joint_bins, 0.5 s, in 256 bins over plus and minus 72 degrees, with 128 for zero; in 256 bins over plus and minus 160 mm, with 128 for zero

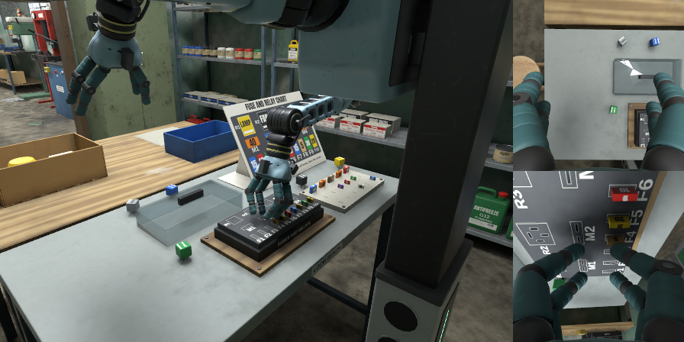R joints 37 26 -92 110 -139 63 87, 240 54 88, -5 37 -93, -100 -2 5, 26, tips 19 -22 131, 19 20 129, -19 21 131, -19 -21 131. L joints 113 86 -110 136 -108 74 -37, 435 294 368, 45 0 -89, 0 -100 0, 112, tips 19 66 131, 19 -66 131, -19 -66 131, -19 66 131. Torso joints 861. Base. Camera -220 600 491, 62 -69 -38, -74 -67 0

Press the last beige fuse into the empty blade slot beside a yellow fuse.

133 148 129 149 133 130 127 64 128 128 128 128 128 129 128 128 128 128 128 128 128 128 128 129 128 129 129 255 128 128 128 128 128 128 128 128 128 128 128 128 128 128 128 128
